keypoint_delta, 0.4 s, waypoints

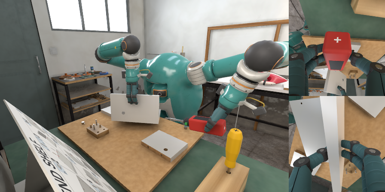R -51 233 636, 0 100 8, -17 8 -98, 12, tips 0 -15 145, 12 14 145, -12 14 145. L 206 249 431, -30 91 27, -67 1 -74, 35, tips 0 26 144, 12 -27 146, -12 -27 146. Base. Camera 391, -1 32 95, 100 3 0

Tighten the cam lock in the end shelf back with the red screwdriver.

R459505499511501485501499514t500530481i500481492m500481492 L501498500508500511489501490t500469486i500526491m500526491
